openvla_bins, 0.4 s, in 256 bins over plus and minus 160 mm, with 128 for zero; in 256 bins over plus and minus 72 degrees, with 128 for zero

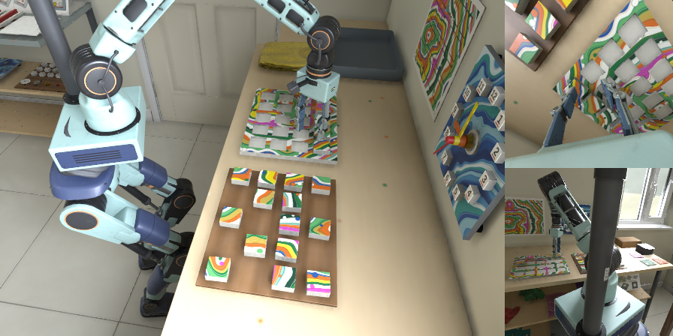R 168 -114 1011, 1 70 71, -76 -46 46, 58. Camera 712, -1 -71 -70

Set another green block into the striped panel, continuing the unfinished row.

122 195 61 128 148 147 107
